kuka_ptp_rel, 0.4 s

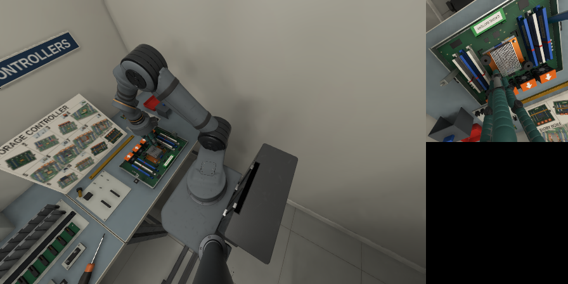R joints 72 -83 35 109 -11 42 164, 459 -81 67, -1 0 -100, -27 96 0, 20. Torso joints 793. Base. Camera -28 110 754, 25 -44 -86, -87 -49 0

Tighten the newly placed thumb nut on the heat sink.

PTP_REL {A1 0.38, A2 -0.13, A3 -0.13, A4 0.22, A5 0.66, A6 -0.33, A7 -0.29}
GRIP(29.9)
